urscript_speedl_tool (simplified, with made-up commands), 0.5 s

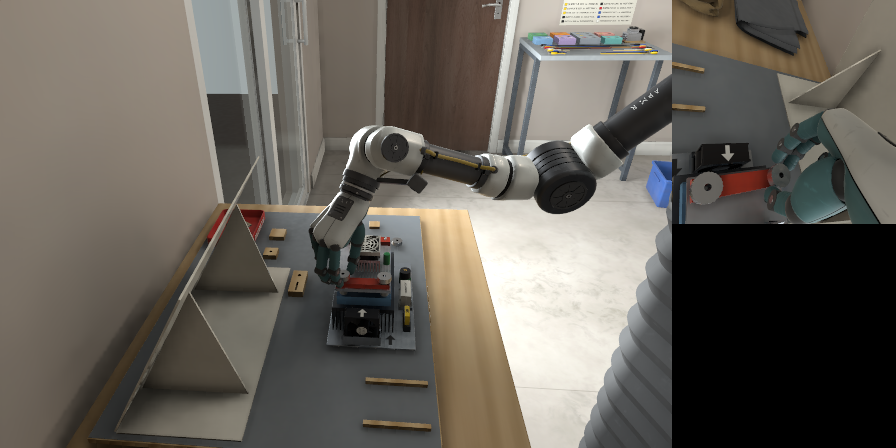R 0 515 681, 0 100 1, -66 1 -75, 24, tips 15 27 124, 23 66 126, 6 66 125, -10 40 64, -22 39 58. Base. Camera 1466, -1 52 85, 100 2 0

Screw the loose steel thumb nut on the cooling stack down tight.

speedl(in_tool([0.001, 0.001, -0.002, -0.01, -0.01, -0.11]), a=5)
rq_move(199)
set_thumb([0.000, 0.000, 0.000])
set_index([0.000, -0.012, 0.000])
set_middle([0.000, -0.009, 0.000])
set_ring([0.000, 0.000, 0.002])
set_little([-0.001, 0.000, 0.004])
set_base([0.000, 0.000, 0.000])
